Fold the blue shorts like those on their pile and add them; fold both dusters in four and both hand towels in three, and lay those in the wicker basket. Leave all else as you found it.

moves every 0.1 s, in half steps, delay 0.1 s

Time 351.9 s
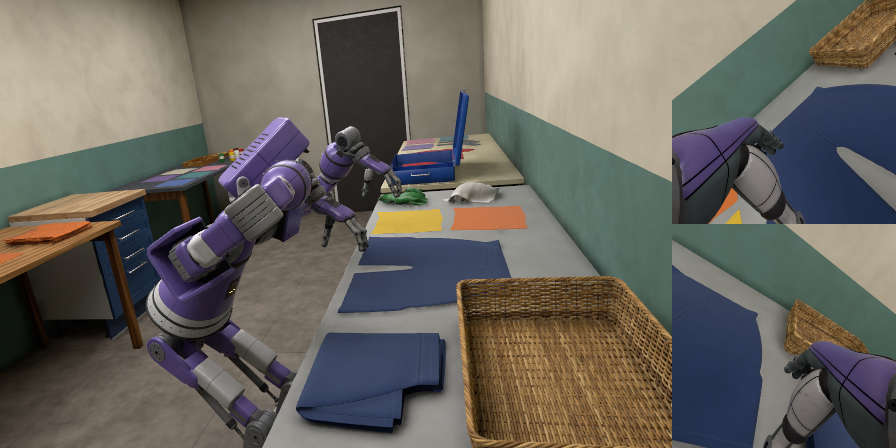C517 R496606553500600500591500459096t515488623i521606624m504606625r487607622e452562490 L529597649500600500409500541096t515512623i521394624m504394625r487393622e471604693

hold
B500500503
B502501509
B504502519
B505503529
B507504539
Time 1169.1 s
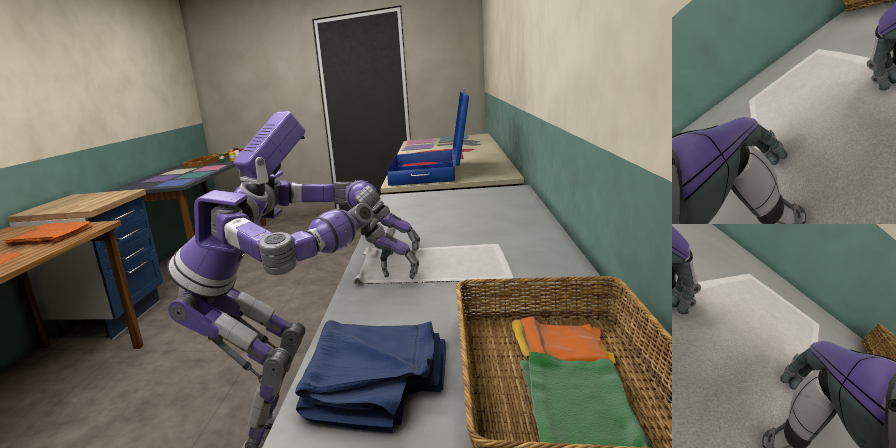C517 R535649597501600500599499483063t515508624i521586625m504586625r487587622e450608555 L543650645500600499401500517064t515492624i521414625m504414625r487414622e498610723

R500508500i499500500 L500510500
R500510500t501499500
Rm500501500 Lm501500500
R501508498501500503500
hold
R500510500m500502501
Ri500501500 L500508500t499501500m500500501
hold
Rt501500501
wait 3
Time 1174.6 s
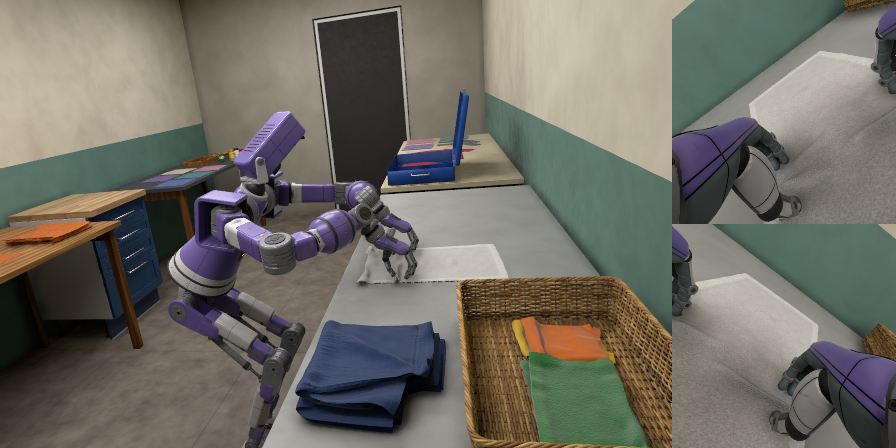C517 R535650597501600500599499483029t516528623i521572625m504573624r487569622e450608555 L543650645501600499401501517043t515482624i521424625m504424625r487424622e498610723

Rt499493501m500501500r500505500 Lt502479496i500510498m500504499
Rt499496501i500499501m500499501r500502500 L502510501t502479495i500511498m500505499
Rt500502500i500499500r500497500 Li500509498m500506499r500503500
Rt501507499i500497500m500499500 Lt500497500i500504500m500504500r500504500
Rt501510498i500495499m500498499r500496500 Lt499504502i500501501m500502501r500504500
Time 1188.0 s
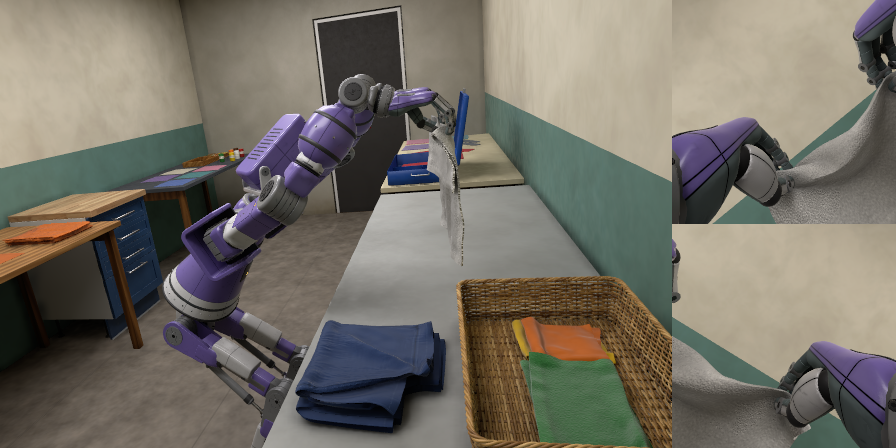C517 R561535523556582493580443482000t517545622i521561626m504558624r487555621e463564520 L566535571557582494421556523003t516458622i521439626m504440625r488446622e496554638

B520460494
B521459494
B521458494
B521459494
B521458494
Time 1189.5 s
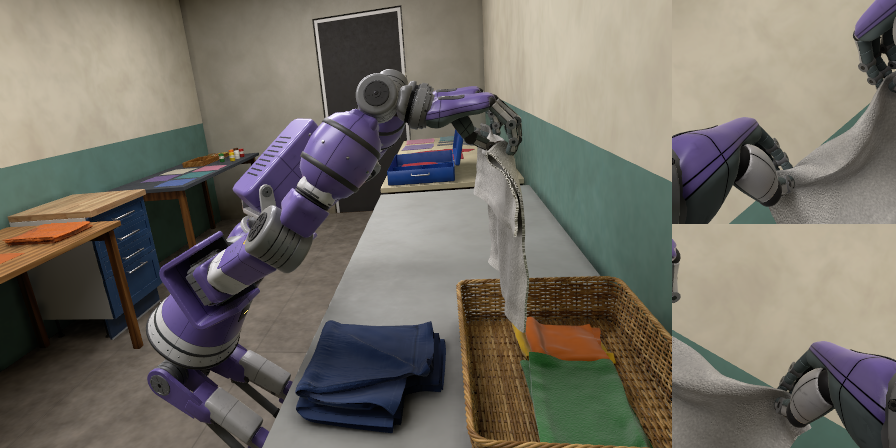C517 R568535442556582490579443477000t517545622i521561626m504558624r487555621e470564445 L576535490556582491422556528003t517458622i521439626m504440625r488446622e510554562

B516468495
B516469496
B516470496
B514472496
B513474496
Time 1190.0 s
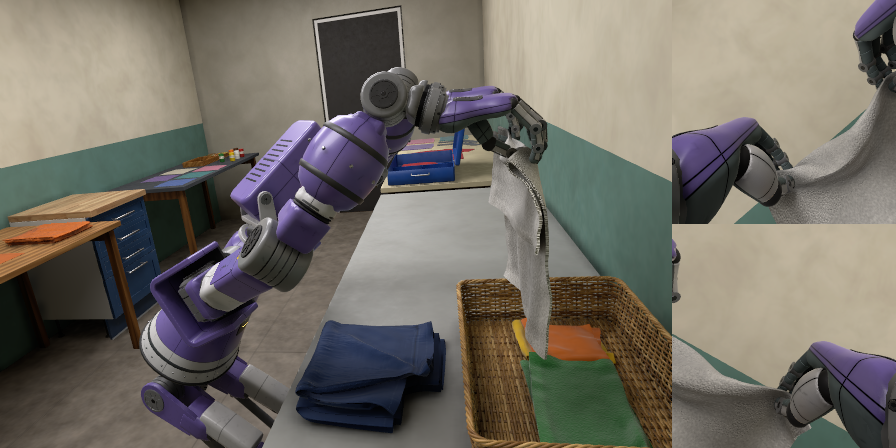C517 R569535421556582489579443476000t517545622i521561626m504558624r487555621e472564425 L578535468556582490423556529003t517458622i521439626m504441625r488446622e514554541

B512476497
B511478497
B510480497
B509482497
B508485498
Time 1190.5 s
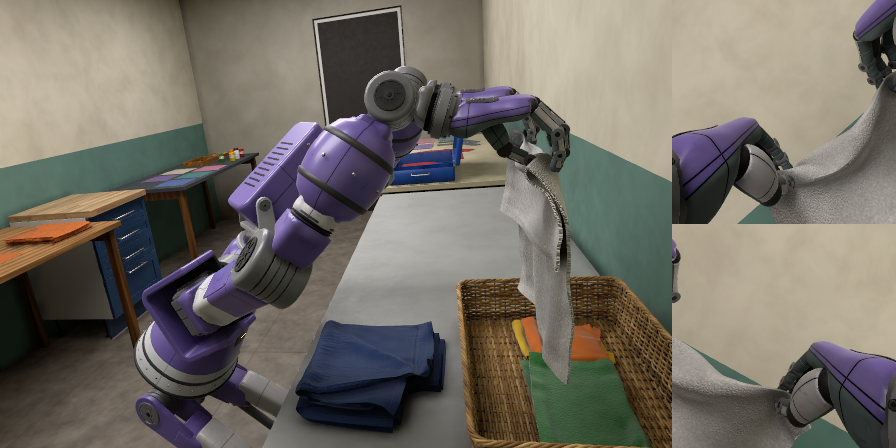C517 R569535406556582488579443475000t517545622i521561626m504558624r487555621e472564411 L579535453556582489423556530003t517458622i521439626m504441625r488446622e515554526

B507487498
B505490499
B504492499
B503494499
hold
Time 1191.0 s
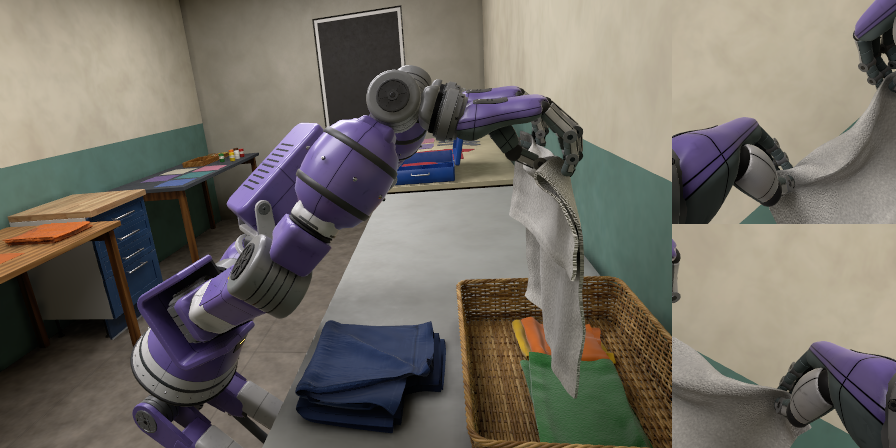C517 R569535399556582488578443475000t517545622i521561626m504558624r487555621e472564403 L579535446556582489423556530003t517458622i521439626m504441625r488446622e516554518

hold
hold
hold
hold
hold
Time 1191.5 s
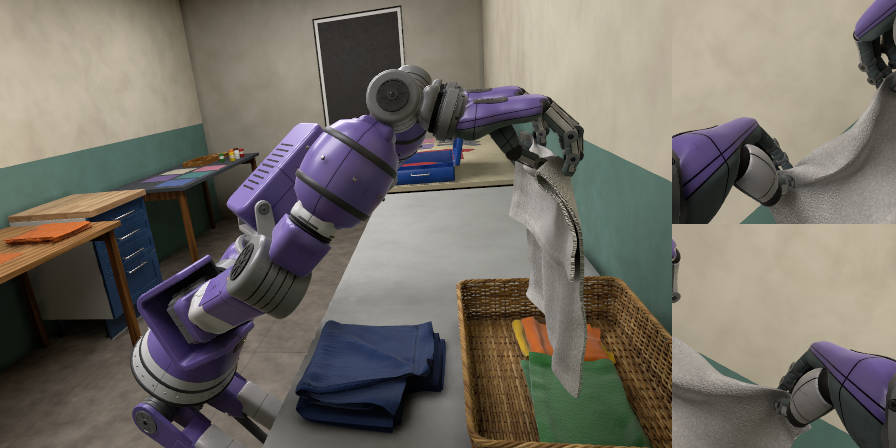C517 R569535398556582488578443475000t517545622i521561626m504558624r487555621e472564403 L579535446556582489423556531003t517458622i521439626m504441625r488446622e517554517

hold
hold
hold
hold
hold
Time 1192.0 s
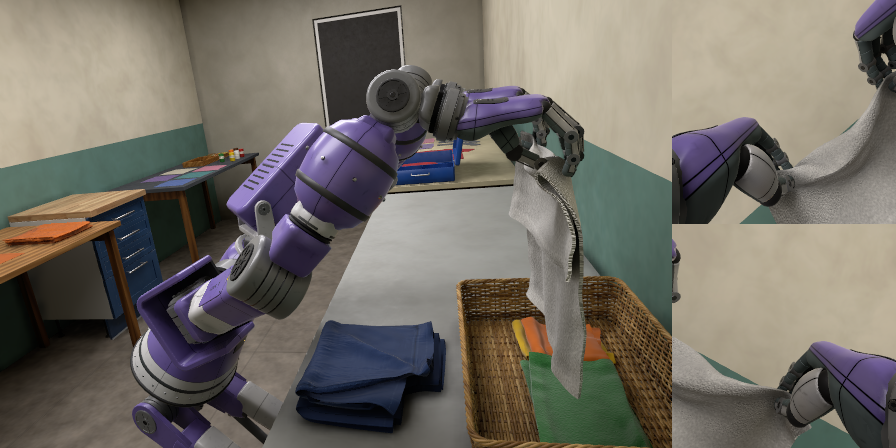C517 R569535398556582488578443475000t517545622i521561626m504558624r487555621e472564403 L579535445556582489423556531003t517458622i521439626m504441625r488446622e517554517

hold
hold
hold
hold
hold
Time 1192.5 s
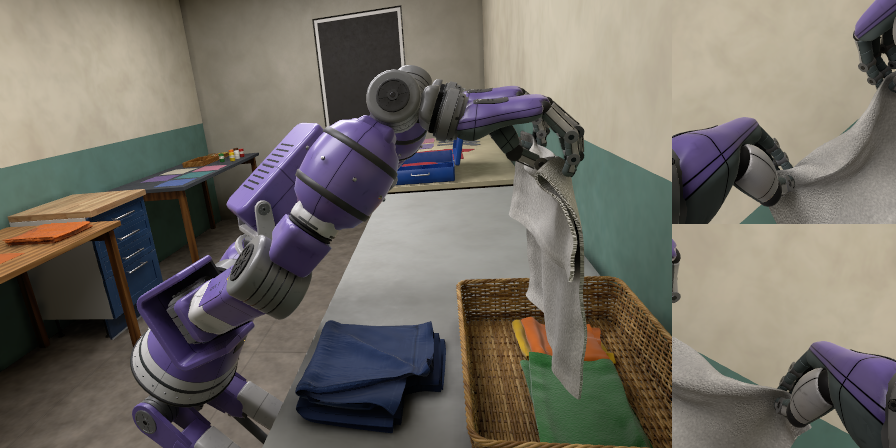C517 R569535398556582488578443475000t517545622i521561626m504558624r487555621e472564403 L579535445556582489423556531003t517458622i521439626m504441625r488446622e517554517

hold
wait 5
R502502501 L504502502
R505502502 L507504503
R514506504 L513506506
R521508507 L519510507
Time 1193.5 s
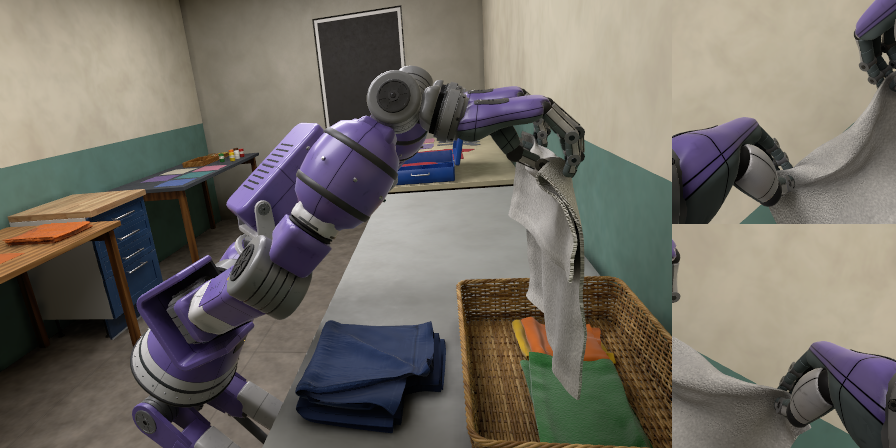C517 R570535398556582488578443475000t517545622i521561626m504558624r487555621e473564403 L580536446556582489423556531003t517458622i521439626m504441625r488446622e517554518

R527512508 L524514509
R531514510 L530518512
R533518509 L534520511
R533518509 L532520508498500499500
R531518503 L531522505
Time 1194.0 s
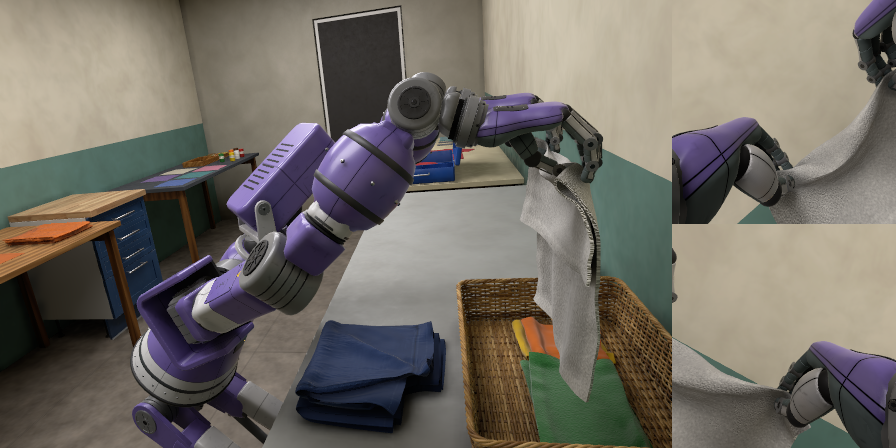C517 R577538400556582488578443475000t517545622i521561626m504558624r487555621e477564406 L587539448556582489423556531003t517458622i521439626m504441625r488446622e520557519

R530520501499498497500 L531524503
R528520497 L529524500501500498500
R527522495500500496500 L528526495502500496500
R527522495501502494500 L525526494500502496500
R525526494 L525528494501504494500
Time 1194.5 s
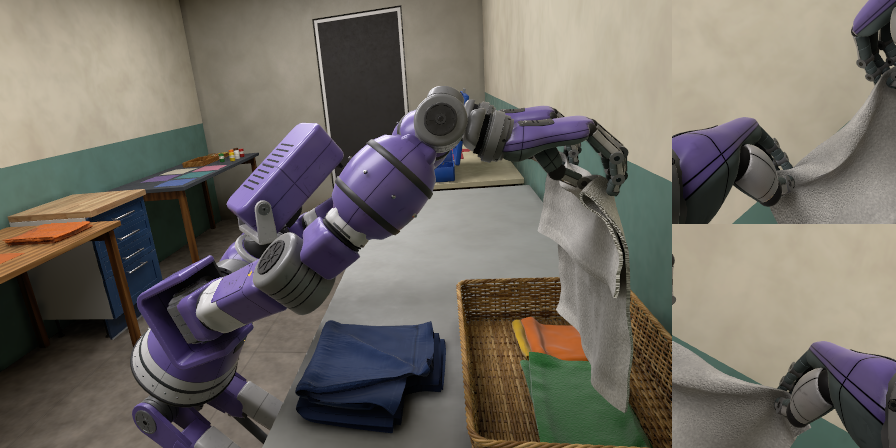C517 R585544401557581488578442475000t517545622i521561626m504558624r487555621e480566409 L595546449557581489424557530003t517458622i521439626m504441625r488446622e523561520

R527528495500502496500 L527528495501504494500
R525526494501502494500 L527530495501502494500
R525528494501502494500 L525530494501502494500
R525526494500502496500 L525528494500504496500
R527528495500502496500 L527528495500502496500
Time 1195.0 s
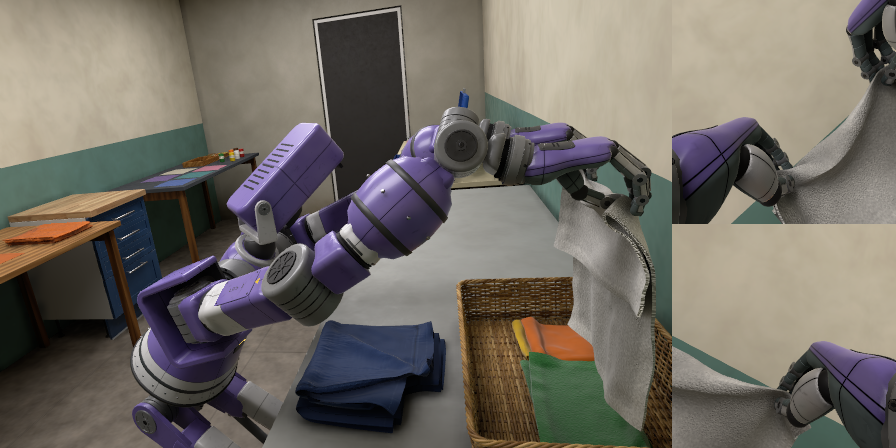C517 R592551399561579488574438474000t517545622i521561626m504558624r487555621e483571409 L602553447561579488428561533003t517458622i521439626m504441625r488446622e526567521

R528526495501502494500 L528526495500500496500
R527526495501500494500 L527526493501500494500
R527524495498500495500 L527524495499500493500
R523518493498500495500 L522522495
R520516496 L519514498500500496500
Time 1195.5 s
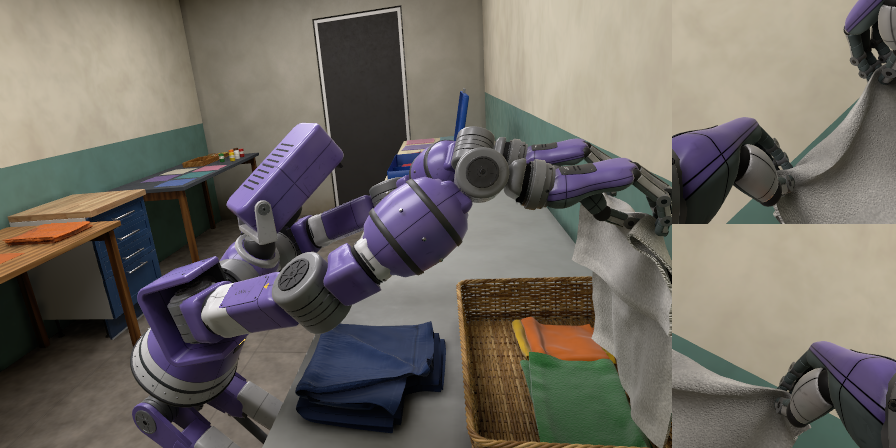C517 R599557398564576487571435473000t517545621i521561626m504558624r487555621e486575411 L609560445564576487431564533003t517458622i521439626m504441625r488446622e528572520

R512510497499500497500 L512510497
R507506499 L507506499
L503502499498502499500
hold
hold
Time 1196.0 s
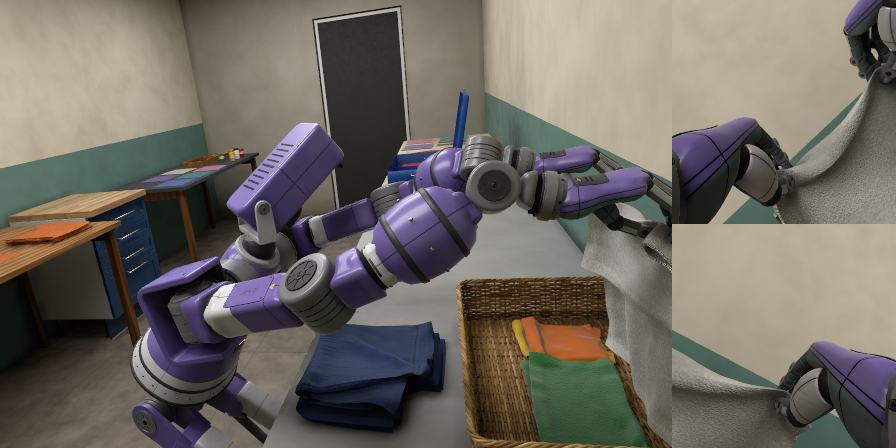C517 R602560397566574486570434474000t517545621i521561626m504558624r487555621e488576413 L612563445565574487432566533003t517458622i521439626m504441625r488446622e528574519

hold
R500500500
hold
hold
hold
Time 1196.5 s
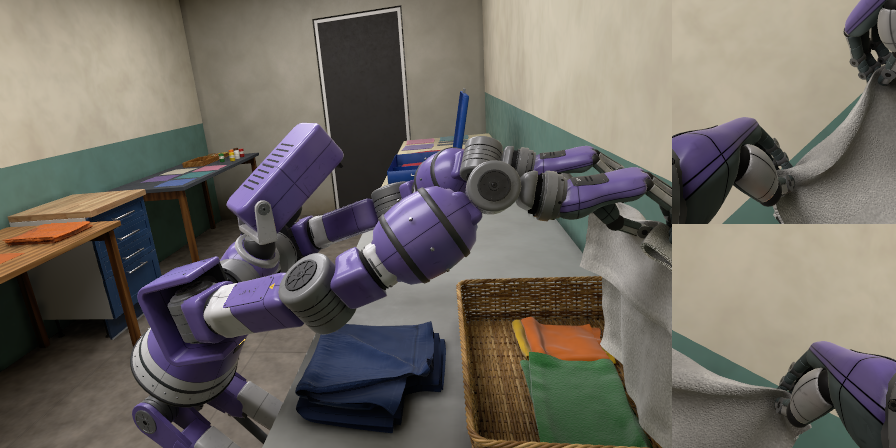C517 R602560397566574486570433474000t517545621i521561626m504558624r487555621e488576413 L612563445565574486432566533003t517458622i521439626m504441625r488446622e528574519

hold
hold
hold
hold
hold
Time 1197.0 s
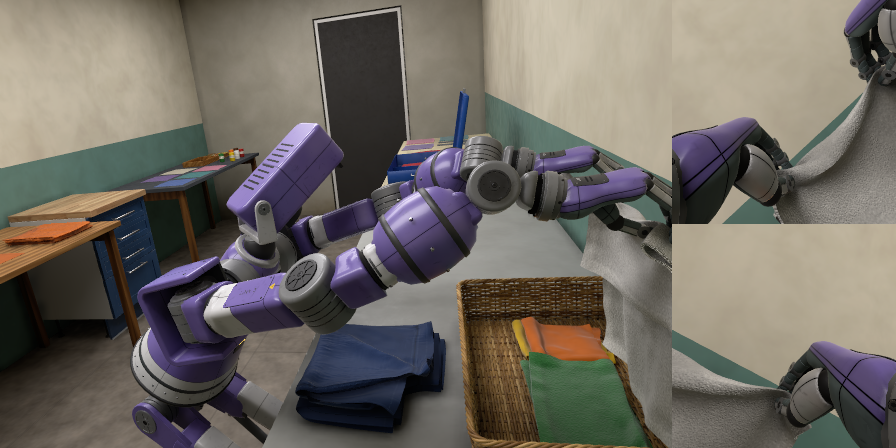C517 R602560397566574486570433474000t517545621i521561626m504558624r487555621e488576413 L612563445565574486432566533003t517458622i521439626m504441625r488446622e528574519

hold
hold
hold
hold
hold
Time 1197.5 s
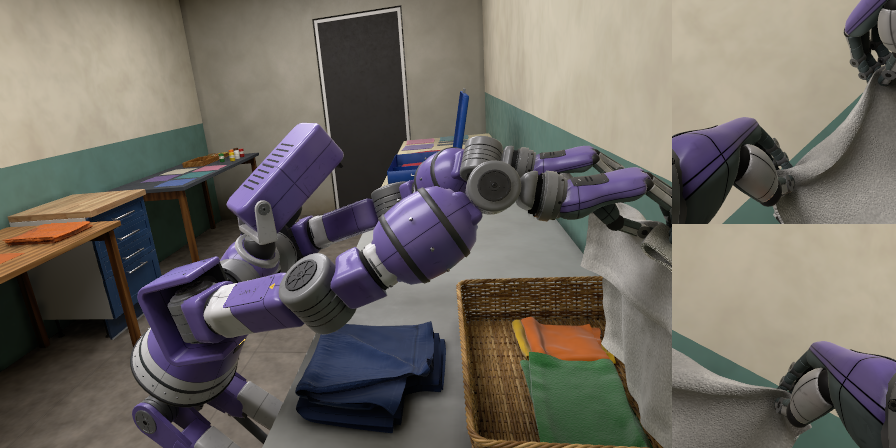C517 R602560397566574486570433474000t517545621i521561626m504558624r487555621e488576413 L612563445565574486432566533003t517458622i521439626m504441625r488446622e528574519

hold
hold
hold
hold
hold
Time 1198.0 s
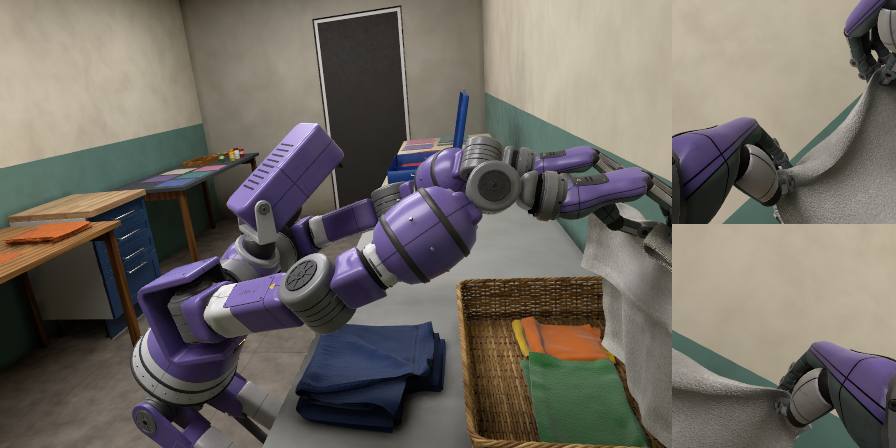C517 R602560397566574486570433474000t517545621i521561626m504558624r487555621e488576413 L612563445565574486432566533003t517458622i521439626m504441625r488446622e528574519

hold
hold
R500502500 L500502500
R500506500 L500506500e502496501
R498514499502500501500 L500514500502498501500e501496503
R498520499501500503500 L498518499501498503500e503504503
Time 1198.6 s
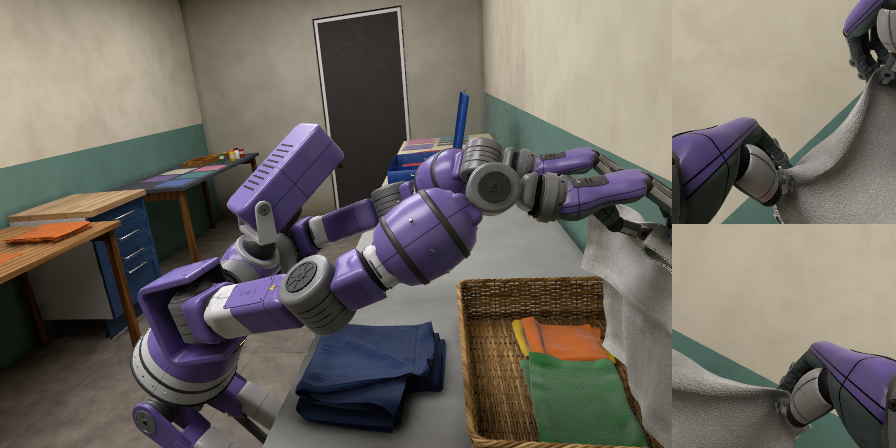C517 R602561397566574486570434474000t517545621i521561626m504558624r487555621e488577412 L612564445566574486432566533003t517458622i521439626m504441625r488446622e528574519

R496522498501500503500 L496524498501500503500
R496530500502500505500 L496528500502500505500
R493524501502500505500 L493524501502500505500
R488518501501500507500 L488520501501500507500
R483514503502500510500 L483514503502500510500
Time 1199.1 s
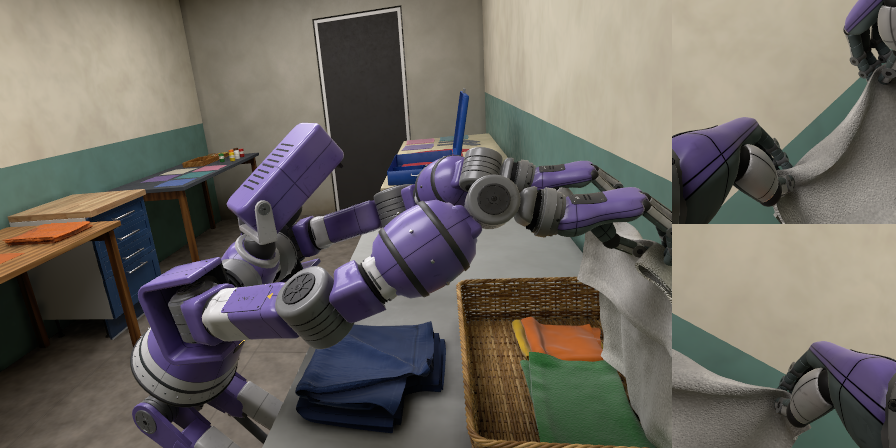C517 R601567397563577487572436473000t517545621i521561626m504558624r487555621e486580409 L611570445563577488430563534003t517458622i521439626m504441625r488446622e530576521

R477512507503500512500 L477512507503500512500
R471510506503500512500 L471510506504500511500
R468508507502500510500 L468508507502500510500
R467510505502500510500 L467508505501500512500
R469512506503500512500 L471510506501500512500
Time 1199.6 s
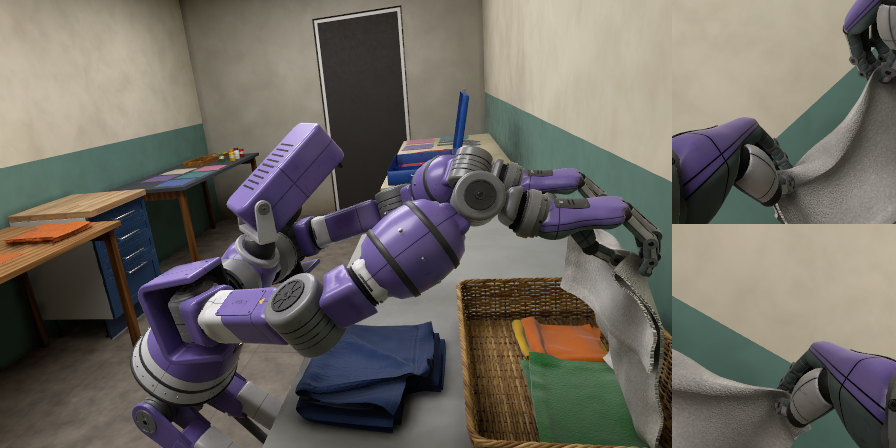C517 R594570398555583489578444471000t517545622i521561626m504558624r487555621e483580405 L603573446555583489424555535003t517458622i521439626m504441625r488446622e531576524

R473512507503498512500 L472512505501498512500
R474512508502498510500 L473514505501498512500
R473514505500498509500 L473514505502498510500
R474516504499498511500 L475514506500496509500e501498512
R476516504501498512500 L477514507500496509500e501492507
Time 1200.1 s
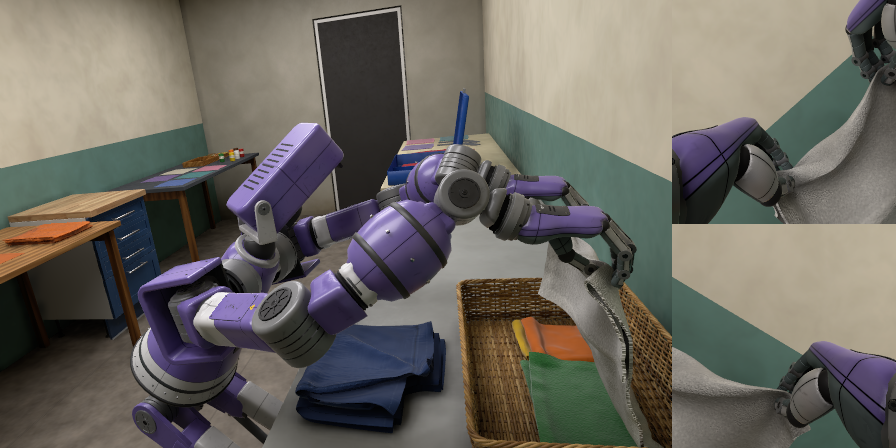C517 R586574400547588490583452472000t517544622i521560626m504558624r487555621e479581400 L596577448547588491419547534003t517459622i521439626m504441625r488446622e532577526

R477514507502498510500 L478514505500498509500e502498505
R480512504501498507500 L479512503500498509500
R484510501501498507500 L483510503501498507500
R489508504 L490506502500498504500
R495504502 L495504502500500504500
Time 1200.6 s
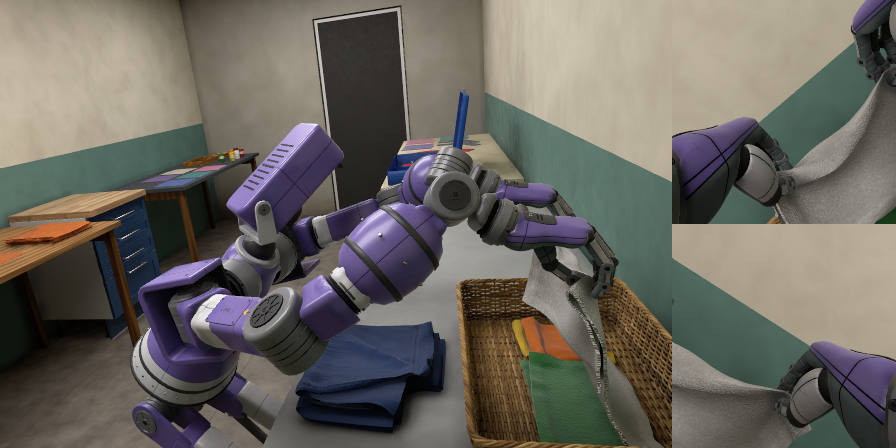C517 R581578401540591492587459473000t517544622i521560626m504558624r487555621e476582397 L590580449541591492415541532004t517459622i521440626m504441625r488446622e532577528

R497502501499500502500 L497502501501500503500
hold
R500500500
hold
hold
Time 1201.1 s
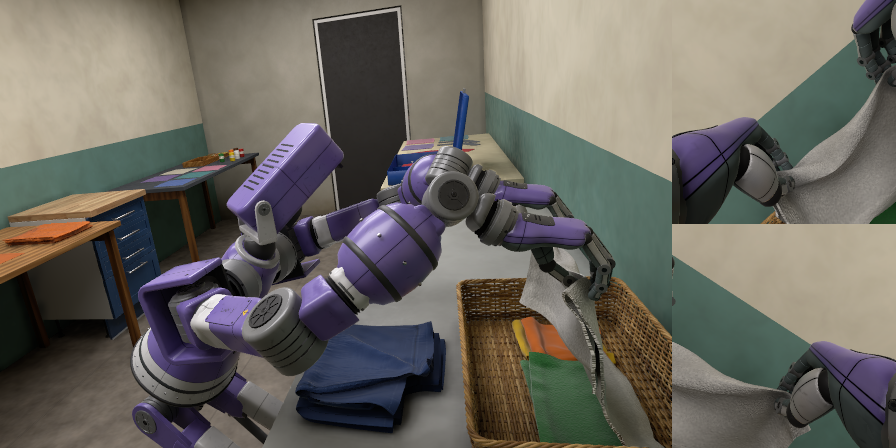C517 R580578401540591492587460473000t517544622i521560626m504558624r487555621e476582397 L590580449540591493414540532004t517459622i521440626m504441625r488446622e532577528

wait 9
R497502501 L498502499
R496506500500498500500 L496506500499500502500
R493510501501498503500 L493512501498498504500
R490516502500498504500 L490516502500498504500
R485522504499496506500 L488522503502498505500
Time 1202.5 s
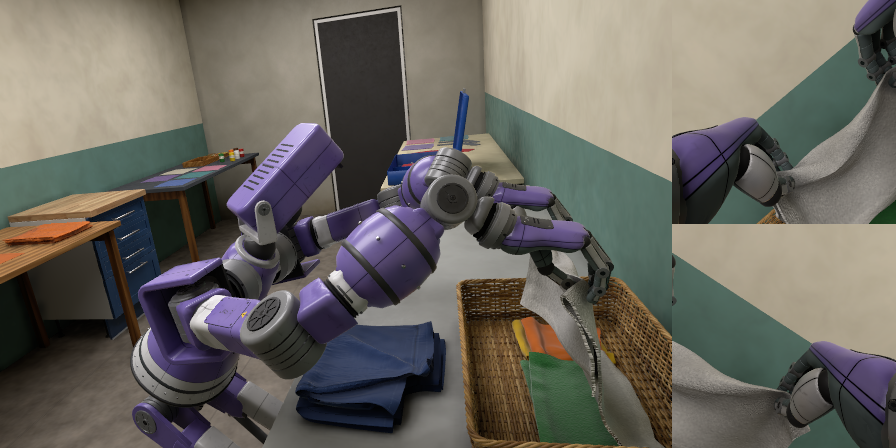C517 R579580401539592492588460473000t517544622i521560626m504558624r487555621e475583396 L589582449539592492413539531004t517459622i521440626m504441625r488446622e532577528

R483528503501496507500 L483528503501498507500
R481530502501496507500 L482532505500496509500
R483532503500494509500 L482532505500496509500
R483530503500494509500 L483532503500498509500
R483532503500496509500 L481532502500498509500
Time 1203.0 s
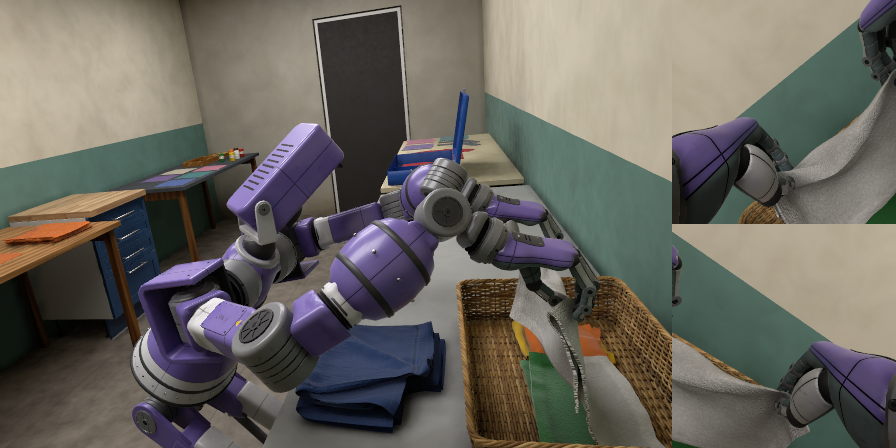C517 R575587402534594494591466477000t517544622i521560626m504558624r487555621e472586393 L585589450533594494410534529004t517459622i521440626m504441625r488446622e533581530

R482532505500496509500 L483532503501498507500
R483532503501498507500 L483532503501498507500
R483532503501498507500 L483532503501498507500t501485494e503508508
R483532503501500507500 L483532503501500507500
R483532503501500507500 L485532504501500507500
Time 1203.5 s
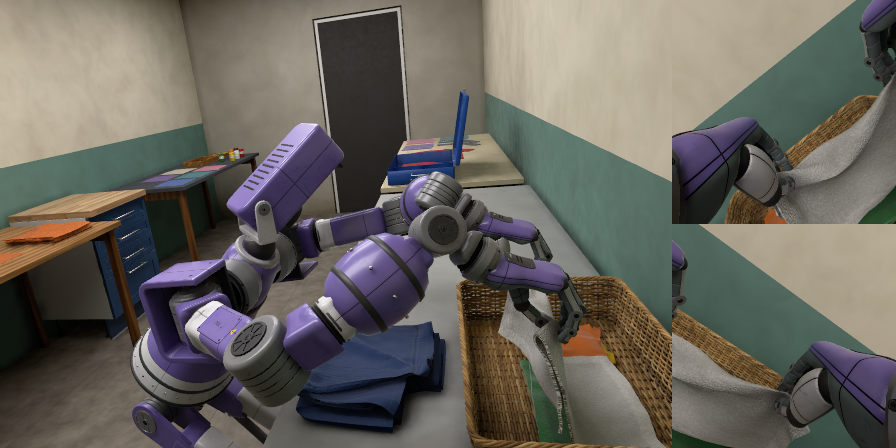C517 R570596403527596495594472479000t517544622i521560626m504558624r487555621e469589391 L580598451527596495408527527004t517459622i521440626m504441624r488446622e535584531

R485534504501500507500 L485534504501500507500
R487534505501500507500 L486532502501500507500
R488532503501500507500 L486532502501500507500
R488526501502500505500 L488528501502500505500
R490520502502500505500 L492522503502500505500
